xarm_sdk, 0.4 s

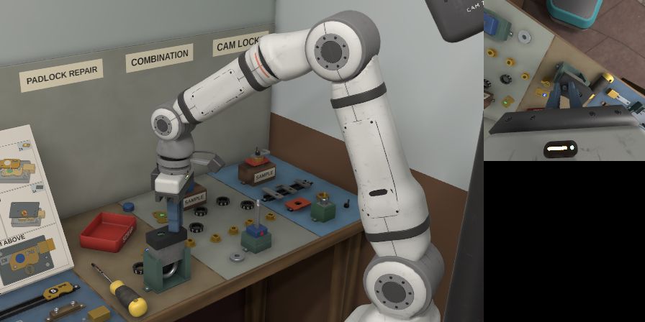R 524 44 132, -1 0 -100, -38 92 0, 15. Base. Camera -222 938 792, 50 -76 -41, -83 -56 3
arm.set_servo_cartesian([524.1, 44.3, 132.0, 179.8, -0.4, -157.5])
arm.set_gripper_position(117)
base.move(0.0, 0.0, 0.0)

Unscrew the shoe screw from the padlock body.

arm.set_servo_cartesian([524.6, 43.8, 131.7, 179.8, -0.4, -164.0])
base.move(0.1, 0.0, 0.0)
